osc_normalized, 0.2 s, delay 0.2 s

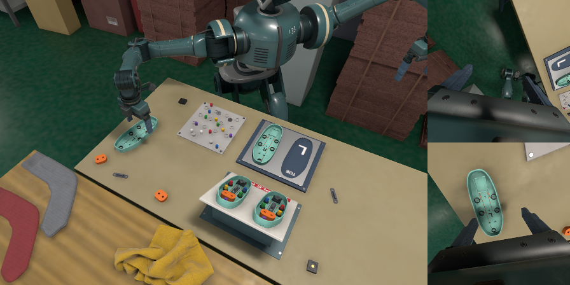R 245 -592 91, 0 1 -100, 80 61 0, 95. L 471 342 271, -1 -1 -100, 0 -100 1, 110. Base. Camera 1048 -539 897, -61 18 -77, 29 96 -1

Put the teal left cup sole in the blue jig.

[-0.011, -0.015, -0.075, 0.000, 0.000, 0.000, -0.72, 0.000, 0.000, 0.000, 0.000, 0.000, 0.000, -1.00, 0.000, 0.000, 0.000]
